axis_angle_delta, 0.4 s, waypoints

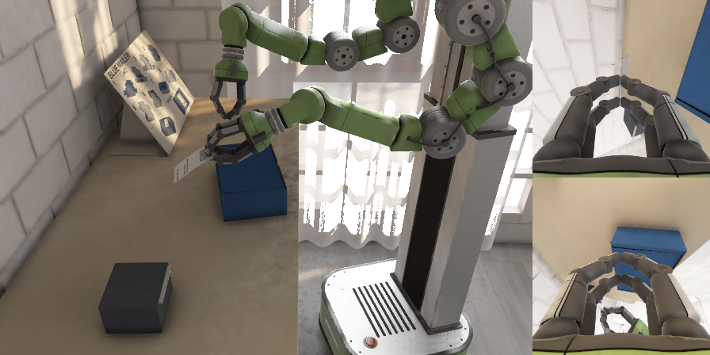R 532 -148 166, 22 36 -91, -98 7 -21, 0, tips 19 -6 146, 18 7 146, -18 6 146, -18 -7 146. L 603 78 185, 92 -9 -39, -39 7 -92, 0, tips 18 3 146, 18 -6 146, -18 -6 145, -18 4 146. Base. Camera 697 1065 754, -18 -82 -55, -97 23 -2

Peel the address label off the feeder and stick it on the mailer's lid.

right position: -0.1 0.0 0.0; gripper: 0.0; thumb: 0.0 0.3 -0.2; index: 0.0 -0.3 -0.1; middle: 0.0 -0.3 -0.2; ring: 0.0 0.3 -0.1
left position: -9.2 -7.2 -1.3; rotation: -0.54 0.53 0.65 1.4; gripper: 0.0; thumb: 0.0 -2.6 -1.8; index: 0.0 3.9 -2.9; middle: 0.0 3.5 -2.6; ring: 0.0 -3.6 -2.7
base: 0.0 0.0 0.0
